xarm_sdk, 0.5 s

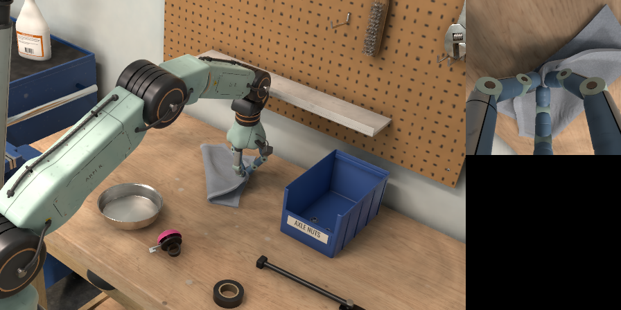R 458 481 927, 4 5 -100, -100 9 -4, 5, tips 0 -12 144, 10 3 144, -8 4 143. Camera 199 -787 1786, 15 83 -53, 99 -13 8
arm.set_servo_cartesian([458.5, 480.8, 927.0, -177.8, 2.9, -94.9])
arm.set_gripper_position(30)
arm.move_thumb(0.0, -12.2, 144.2)
arm.move_index(9.9, 3.2, 143.6)
arm.move_middle(-8.1, 4.2, 143.4)

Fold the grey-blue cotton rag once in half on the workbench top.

arm.set_servo_cartesian([417.6, 422.0, 926.0, -180.4, -0.4, -112.1])
arm.set_gripper_position(0)
arm.move_thumb(0.0, -4.3, 140.1)
arm.move_index(-1.5, -1.2, 137.9)
arm.move_middle(1.4, -0.9, 137.7)
